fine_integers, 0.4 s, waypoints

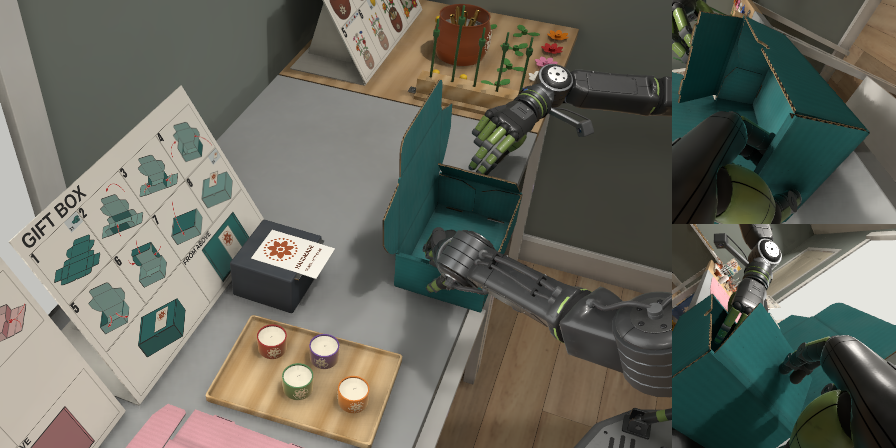R 555 -68 99, 42 56 -72, 2 78 62, 75, tips 15 2 125, 23 93 126, 6 91 126, -10 40 66, -21 39 59. L 560 180 35, 43 -7 -90, 5 100 -6, 4, tips 14 -36 123, 23 -55 124, 5 -55 124, -10 -43 56, -22 -41 51. Base. Camera 364 1099 948, 29 -70 -65, -92 -39 1
55471,-6754,9864,2286,25842,8973,7537,1532,199,12480,2340,9339,12610,646,9133,12552,-968,3994,6565,-2144,3884,5917,55991,17971,3520,468,26950,-951,374,1412,-3618,12310,2316,-5510,12374,461,-5475,12361,-1003,-4323,5556,-2248,-4145,5102,0,0,0

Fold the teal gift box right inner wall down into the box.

55586,-3162,7783,1731,26518,6445,6296,1542,792,12449,2413,8805,12557,625,8438,12553,-970,3998,6580,-2122,3889,5935,55886,17910,3242,517,27009,-907,0,1555,-5969,11299,2124,-4456,11916,489,-4359,11791,-1011,-4323,5564,-2216,-4149,5095,10,4,-2
